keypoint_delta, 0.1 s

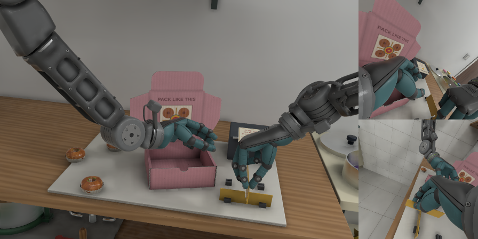R 174 412 674, -14 97 -20, -97 -9 22, 0, tips 15 41 124, 24 53 126, 6 54 125, -10 42 56. L 94 370 771, 92 38 -7, -8 1 -100, 30, tips 15 -25 124, 24 -69 125, 7 -69 125, -10 -41 66. Base. Camera 497, 2 38 93, 100 -5 0

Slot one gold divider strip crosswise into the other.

R500505498500500502500500502t502511496i498495498m500495498r500500500 L500500500500500495501500504t500500500m500500500 B500500500
